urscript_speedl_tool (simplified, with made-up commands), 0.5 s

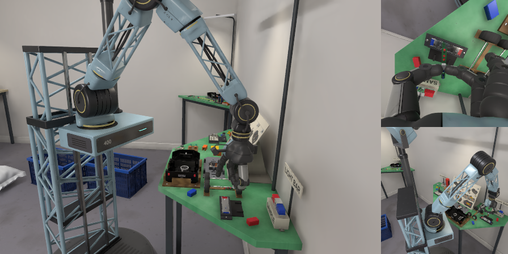R 169 453 829, -3 100 1, -21 -1 98, 3, tips 0 -16 158, 30 100 173, 0 10 160, -30 100 173. Camera 545, 1 28 96, 100 -2 0

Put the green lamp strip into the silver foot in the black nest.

speedl(in_tool([0.020, 0.007, 0.001, 0.00, -0.04, 1.40]), a=5)
rq_move(255)
set_thumb([0.000, 0.000, 0.000])
set_index([0.000, 0.000, 0.000])
set_middle([0.000, 0.000, 0.000])
set_ring([0.000, 0.000, 0.000])
